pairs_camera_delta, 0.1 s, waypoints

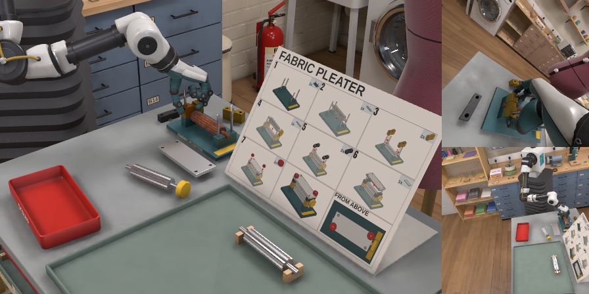R -71 -99 1547, 6 89 46, 88 -26 39, 38, tips 14 19 124, 24 84 125, 6 61 121, -10 40 62, -21 40 56. Base. Camera 786, 0 -85 -52

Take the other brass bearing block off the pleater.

position x=+1 y=-8 z=-4 rotation rx=+0.0 ry=-0.1 rz=+0.0 grip=-12 thumb thumb_x=+2 thumb_y=+6 thumb_z=-1 index index_x=-1 index_y=-11 index_z=-1 middle middle_x=+1 middle_y=+7 middle_z=+3 ring ring_x=+0 ring_y=+0 ring_z=-2 little little_x=+1 little_y=+1 little_z=-1 | base forward=+0 left=+0 turn_left=+0.0
